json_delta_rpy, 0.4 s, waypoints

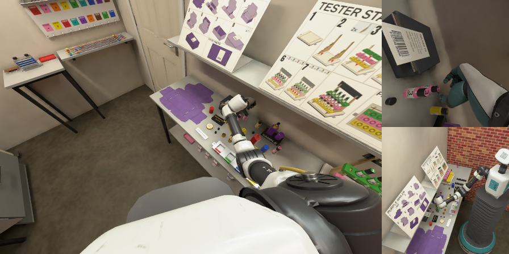R 514 -515 89, -20 -49 -85, 80 -58 15, 18, tips 15 24 124, 15 70 125, 7 43 74, -10 40 66, -21 39 60. Base. Head -14 55. Camera 62 -22 711, 55 -14 -82, -24 -97 0

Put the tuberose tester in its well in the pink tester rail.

{"arm": {"position": {"x": -0.5, "y": -2.7, "z": -28.6}, "rotation": {"roll": 0.5, "pitch": -0.1, "yaw": 0.0}, "thumb": {"thumb_x": 0.1, "thumb_y": -0.7, "thumb_z": 0.0}, "index": {"index_x": 0.0, "index_y": 0.2, "index_z": 0.1}, "middle": {"middle_x": 0.0, "middle_y": 0.1, "middle_z": 0.0}, "ring": {"ring_x": 0.0, "ring_y": 0.0, "ring_z": -0.6}, "little": {"little_x": 0.3, "little_y": 0.0, "little_z": 0.0}}, "base": {"forward": -0.1, "left": 0.1, "turn_left": 0.0}}
